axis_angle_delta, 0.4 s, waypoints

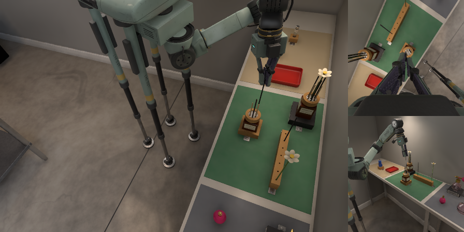R 618 -20 278, 17 -14 -97, -65 -76 0, 2. Base. Camera 830 -571 868, -47 36 -81, 73 68 -12

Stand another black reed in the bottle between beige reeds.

position: 0.0 0.0 -0.9; gripper: 0.0
base: 0.0 0.0 0.0
